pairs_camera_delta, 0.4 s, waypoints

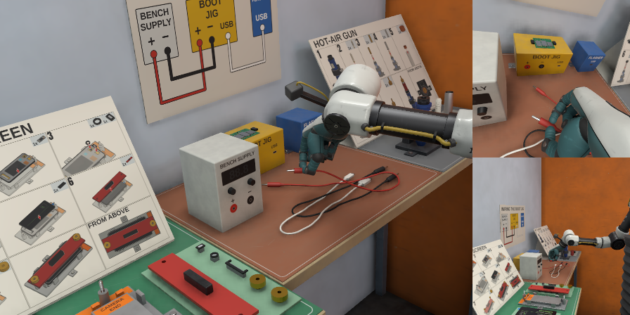R 137 33 1002, -23 93 28, -7 -30 95, 0, tips 18 35 106, 19 55 108, 7 45 63, -10 43 56, -22 42 51. Base. Camera 514, -9 -91 -40

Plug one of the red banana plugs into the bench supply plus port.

position x=+2 y=+1 z=+2 rotation rx=+0.0 ry=+0.1 rz=-0.1 thumb thumb_x=+0 thumb_y=+7 thumb_z=-3 index index_x=+1 index_y=-7 index_z=-4 middle middle_x=+0 middle_y=+0 middle_z=+0 ring ring_x=+0 ring_y=-1 ring_z=+0 little little_x=+0 little_y=+0 little_z=+0 | base forward=+0 left=+0 turn_left=+0.0
